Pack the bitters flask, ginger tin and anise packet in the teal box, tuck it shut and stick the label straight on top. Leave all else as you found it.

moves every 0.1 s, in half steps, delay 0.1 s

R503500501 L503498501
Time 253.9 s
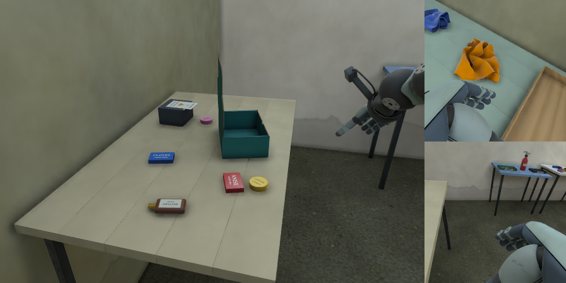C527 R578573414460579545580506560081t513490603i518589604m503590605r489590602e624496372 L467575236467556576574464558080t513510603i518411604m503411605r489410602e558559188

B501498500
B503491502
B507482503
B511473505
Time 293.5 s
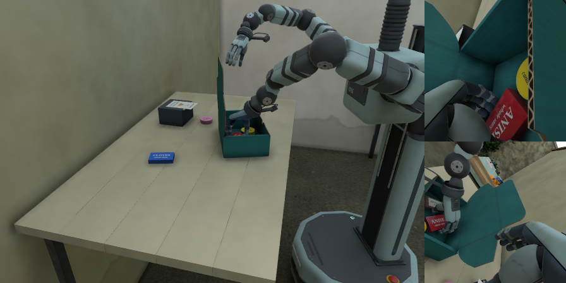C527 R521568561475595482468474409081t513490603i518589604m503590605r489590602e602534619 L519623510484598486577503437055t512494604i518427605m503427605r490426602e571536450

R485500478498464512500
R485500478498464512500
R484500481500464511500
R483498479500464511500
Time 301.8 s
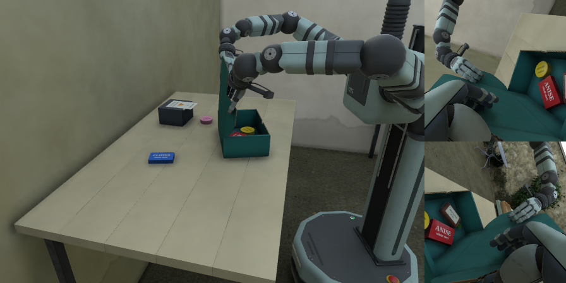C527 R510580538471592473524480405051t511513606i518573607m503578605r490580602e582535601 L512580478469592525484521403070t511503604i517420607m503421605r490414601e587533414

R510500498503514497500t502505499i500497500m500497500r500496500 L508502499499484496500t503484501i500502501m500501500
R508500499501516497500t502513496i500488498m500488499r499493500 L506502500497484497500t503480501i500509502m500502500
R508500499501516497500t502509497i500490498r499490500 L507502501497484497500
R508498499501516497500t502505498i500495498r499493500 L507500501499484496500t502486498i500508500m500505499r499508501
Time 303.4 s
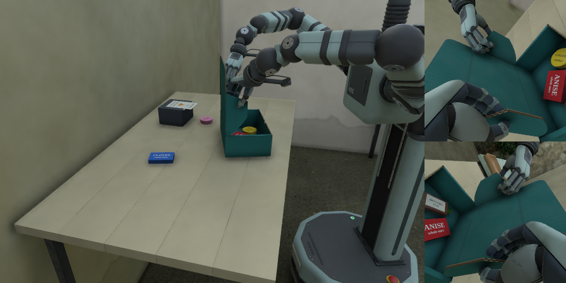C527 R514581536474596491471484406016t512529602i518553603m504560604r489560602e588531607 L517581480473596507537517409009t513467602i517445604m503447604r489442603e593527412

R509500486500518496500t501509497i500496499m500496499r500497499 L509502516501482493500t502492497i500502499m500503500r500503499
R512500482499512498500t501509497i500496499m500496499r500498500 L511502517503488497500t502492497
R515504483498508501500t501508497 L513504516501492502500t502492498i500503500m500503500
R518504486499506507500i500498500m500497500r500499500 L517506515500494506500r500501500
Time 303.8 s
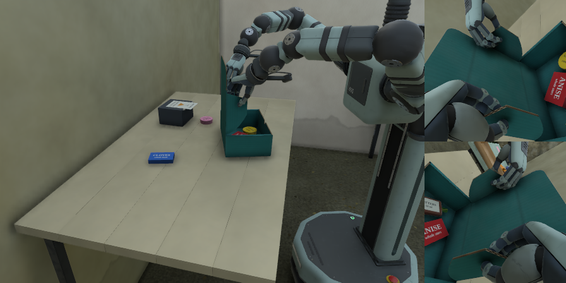C527 R516582533477597494458485411005t512534601i518548603m504555604r489558602e587531606 L518581483476597504550516415004t512465601i517447603m503449604r489444602e593526413

R524508490500504515500t502506498i500498500r500498500 L525510514500496515500t503493498i500502500m500504499r500501500
R529512493498500522500t502507498 L530514512498500522500t503492497i500503499m500505498r500502500
R531516496498498527500i500497499m500498500 L531518507498504527500m500505498
R532518498498496529500t503508498i500496499 L530520505498506527500i500502500r500501500
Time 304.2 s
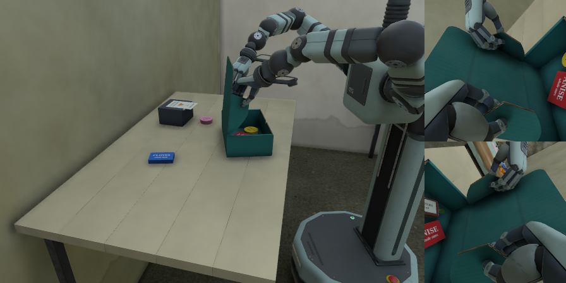C527 R520585531465593494457478412002t512536601i518547603m504552604r490555602e591533611 L522584485464593503550522416000t511463601i517450603m503449604r490446602e595527410

R530522499500494528500t503508497m500498500r500499500 L529522503498506527500t504492497r500501500
R527524498502492527500i499495499 L529524503496506527500m501505499
R527526498502492527500t503509497i499494498m500498500 L527528502496508527500e501534476
R525526499502492527500 L525530503496508527500t504492497i500502499m501505498e499540475
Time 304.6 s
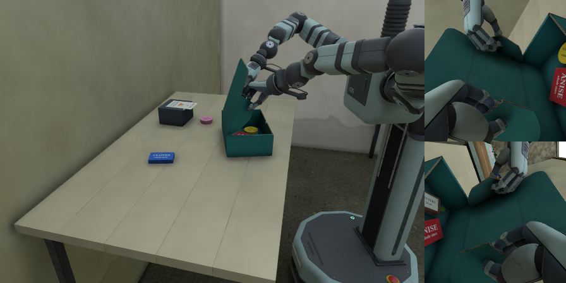C527 R525588531449586493465471411000t512536602i517547604m504550604r490554602e593537615 L527587486448585503543529414000t511462601i517451603m503450604r490448602e597530406

R522528502505490528500i500493498 L523532499493510526500i500503499m500505498e499542477
R521530504506488530500t503510496m500499500 L521532498489514526500e501544476
R520534507507486529500 L520534496487516527500
R516534509510486530500m500499500r500499500 L519536494488514529500
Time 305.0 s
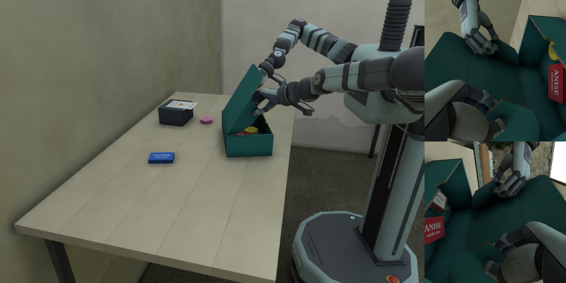C527 R529592531433573490477467408000t512536602i517547604m504549604r490553602e596545621 L531592486432573504530533410000t512462602i517451603m503451604r490448601e598538400

R514534509511486532500 L516536491488514530500t503491497
R513532510510488530500i500492497 L513536490488514529500r500501500
R508528510508490527500r500499500 L509532490488510524500
R505520507508492520500 L505524491490506519500
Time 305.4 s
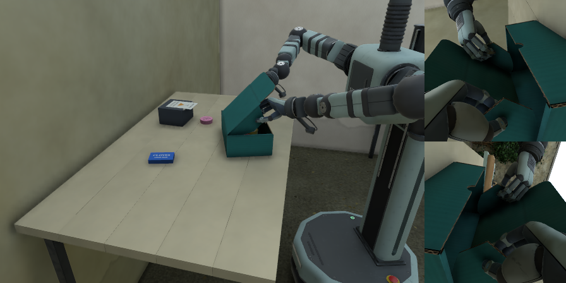C527 R532599533418556487495471405000t512536602i518547604m504548604r490553602e600557626 L535598485417556507512529405000t512462602i517451603m503451604r490448602e599552394

R503510503504496511500t502511496r500499500 L501514493494502511500m501506498r500501500
L498508494i500504499
Rt502508497i499494498
Rt502506498i499495498 L497504497500500500500
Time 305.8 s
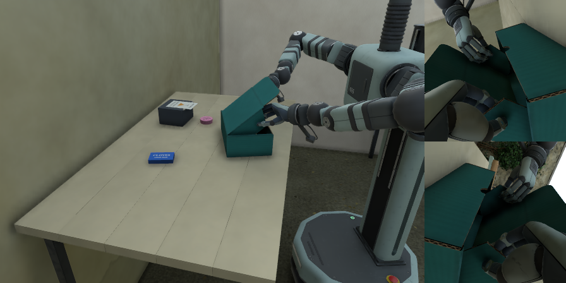C527 R533601534415550487499473404000t512536602i518547604m504549604r490552602e600558626 L535600484414550506509527404000t512462602i518451603m504451604r490449602e600554394

Rm500500501 Lt502494497i500503499m500505498
Lt501498499i500501499m500502499
R500500500t502507497i500494498m500499499 L496504495498500501500t500501500i500499500m500499500r500499500
Rt502506498i500495498m500499499 L496504495496502501500
Rt501503499i500497499m500501500 L498504494496504501500i500498500m500499500r500498500
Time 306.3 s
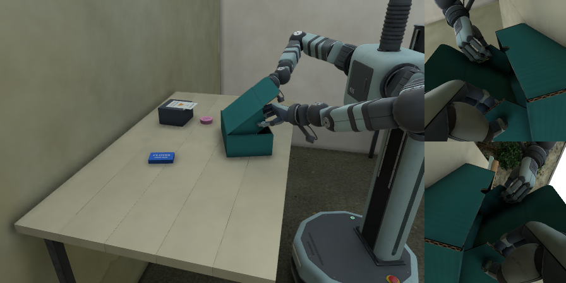C527 R533601534415550486499473404000t512536603i517547604m504549605r490552602e600558626 L535600484414550507508527404000t512463602i518451603m504450604r490449602e600554394

Rt502505499i500496499 L498502494496506500500t500501500i500498500m500499500
Rt502507498i500495499m500499500 L500502496496508500500t500503500i500497500m500497500r500497500
Rt502509497i500494498 L507498495496510501500t501512501i500492501m500493500r500493500
Rt502510496i500493497m500498499 L516492498497512503500t501520502i500488502m500490501r500491500
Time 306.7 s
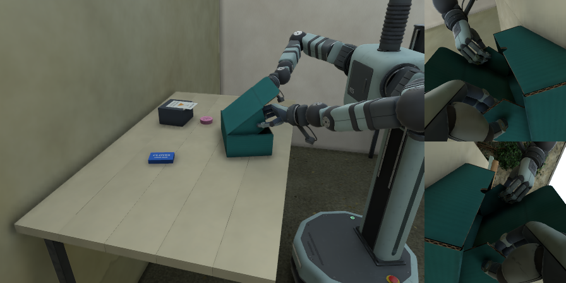C527 R533601534415550486499473404000t512536603i517547605m504549604r490552602e600558626 L535600483414550509504524403004t511464602i518448603m504448604r490446602e601554393

Rt502511495i499492496m500498499r500499500 L534484499496516506500t502523502i500488502m500491501r500491500
Rt503512494i499492496 L547478499496518506500t501513501i500493501r500495500
Ri499491497 L546474490499516503500t500503500m500497500
Rt503512495r500499500 L536476483502512495500t500498500i500500499
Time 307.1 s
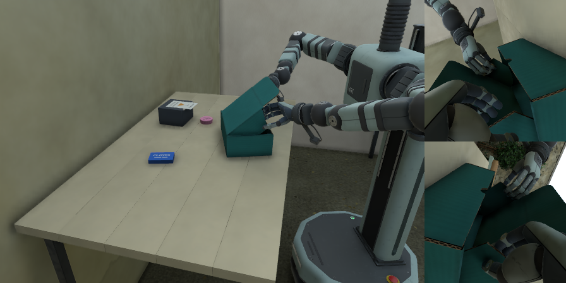C527 R532601534415550486499473404000t512536603i517547604m504548604r490551602e600558626 L541597483414548517493522403037t513487604i518435606m504438605r490436602e607554390

L520482470506504483500t500502500i500497500m500496500r500497500
L507486458510494472500t500506500i500493500m500493500r500493500
L499484453513488467500t500509500i500490500m500490500r500490500
L496478457513486467500t500511500i500489500m500489500r500489500
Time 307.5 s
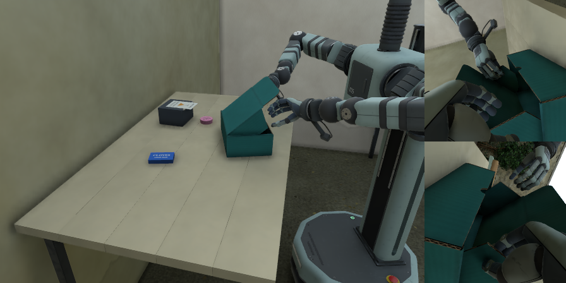C527 R532601534415550487499473404000t512536603i517547605m503548604r490550602e600558626 L546594478420556522493526404043t513488604i518432605m504433605r490433602e618555385

L490468465513484469500t500512500i500489500m500489500r500489500
L486456475514480471500t500512500i500490500m500489500r500489500
L482442488516478470500t500511500i500490499m500489500r500490500
L479434496516478470500t500508499m500491500r500492500
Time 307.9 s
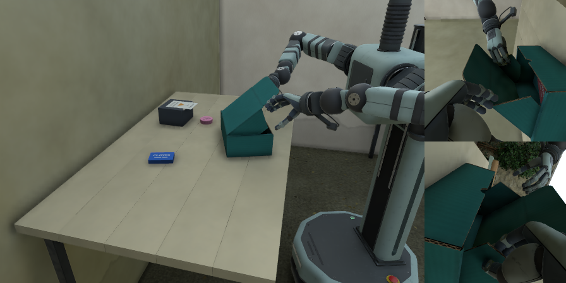C527 R532601534415550487499473404000t512536603i517547605m503548604r490550602e600558626 L544588470432571519511536407071t513502604i518417606m503419605r489419602e623554384

L478432500519478471500r500495500
Ri500490496m500499500r500499500 L479434502519478471500
L480438514519478473500
L478442532519480473500t500501500
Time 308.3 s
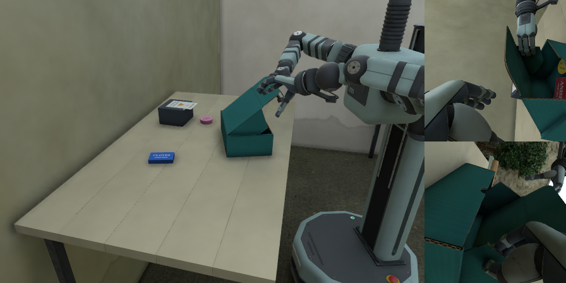C527 R532601534415550487499473404000t512536603i517547605m503548604r490550602e600558626 L540575470446582519533542416080t513510603i518412605m503411606r489410602e621544387

L477450556522480474500e454440542
L479458577523480476500e445440552
L484472590522482478500e442444560
Rt502510496i500493497r500499500 L489482597522484480500
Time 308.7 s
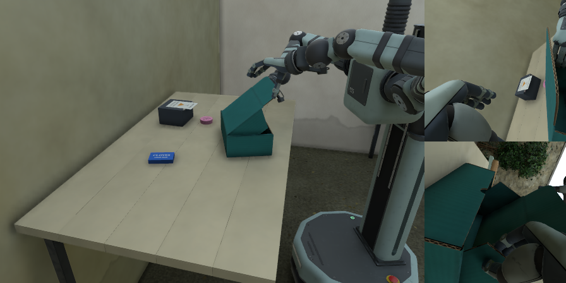C527 R532601534415550487499473404000t512536603i517546605m503548605r490549602e600558626 L536564481459588525553545429080t512511603i518412605m503411606r489410602e612531396

Rt501503499i500497499m500499500 L495494601520484481500
R500500500502498499500t500499500i500501500m500501500r500501500 L497500600519486484500
R500500504503496501500 L501508590518488486500
R500500506503496501500i500501500m500502500r500502500 L506512575515490490500
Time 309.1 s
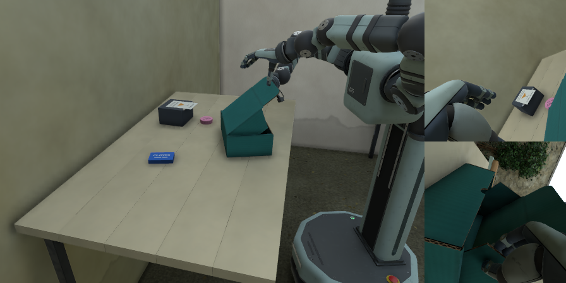C527 R532601534415551486500474404001t512534603i517547605m503549605r490550602e601558627 L534563505469589535568546443080t513511603i518412605m503411606r489410602e598520414

R500500506503496501500t500499500i500501500m500502500r500502500 L512516551510494494500
R503498507504496500500t501497500i500503500m500503500r500504500 L516520528
R511494506505494502500t501491500i500507500m500507500r500505500 L513518512502500499500
R523488504504494505500t502484501i500511501m500510501r500510500 L510512503
